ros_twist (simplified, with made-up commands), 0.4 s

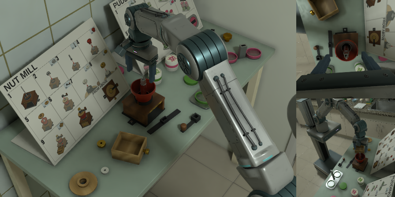R 683 -121 200, 0 0 -100, 98 18 0, 85. Camera -113 550 1095, 54 -47 -70, -67 -74 -1

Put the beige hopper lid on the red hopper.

twist: {linear: {x: -0.063, y: 0.195, z: -0.056}, angular: {x: 0.01, y: 0.01, z: 0.00}}
gripper: {position: 0.047}
